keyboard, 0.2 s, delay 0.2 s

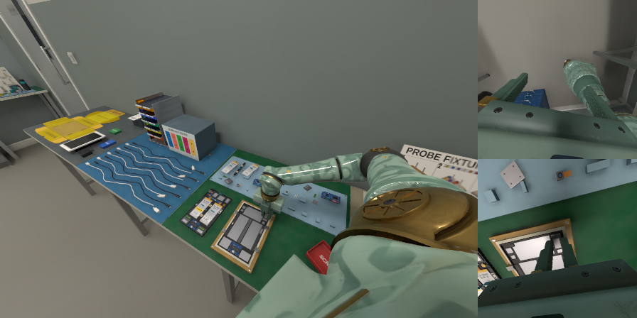R 115 595 377, 1 100 -2, 87 -2 -49, 18. L -481 368 -119, 0 100 0, 79 0 62, 110. Base. Camera 1529, 0 62 78, 100 0 0

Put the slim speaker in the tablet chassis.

R> a1 f2 w1 x2
